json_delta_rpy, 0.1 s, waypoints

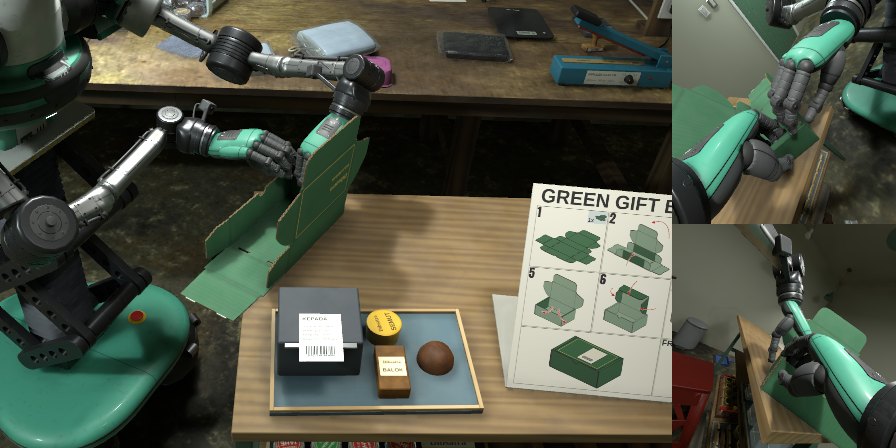R 497 133 868, 69 12 -71, 71 9 70, 19, tips 14 49 121, 23 88 125, 4 80 126, -12 80 122, -28 82 109. L 565 141 864, 0 -3 -100, 27 96 -3, 13, tips 14 -35 123, 22 -64 125, 4 -62 124, -13 -60 122, -28 -62 109. Base. Camera 976 -828 1639, -27 72 -64, 92 39 6

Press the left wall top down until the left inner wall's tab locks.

{"right": {"position": {"x": 4.7, "y": -4.8, "z": -19.6}, "rotation": {"roll": -0.9, "pitch": 3.1, "yaw": -0.8}, "grip": 0.05, "thumb": {"thumb_x": 1.0, "thumb_y": 0.6, "thumb_z": -0.9}, "index": {"index_x": -2.5, "index_y": -27.2, "index_z": -2.6}, "middle": {"middle_x": -0.6, "middle_y": -0.5, "middle_z": -0.3}, "ring": {"ring_x": 0.0, "ring_y": 0.2, "ring_z": 0.0}, "little": {"little_x": -0.3, "little_y": -0.7, "little_z": -0.1}}, "left": {"position": {"x": -1.2, "y": 8.8, "z": 35.7}, "rotation": {"roll": -2.0, "pitch": 3.6, "yaw": 6.1}, "grip": 0.52, "thumb": {"thumb_x": 1.0, "thumb_y": 20.8, "thumb_z": 1.3}, "index": {"index_x": 0.0, "index_y": -17.0, "index_z": 0.0}, "middle": {"middle_x": 0.0, "middle_y": -17.8, "middle_z": 1.2}, "ring": {"ring_x": 0.3, "ring_y": -19.7, "ring_z": 0.0}, "little": {"little_x": 0.0, "little_y": -17.3, "little_z": 0.1}}, "base": {"forward": 0.1, "left": 0.0, "turn_left": 0.0}}
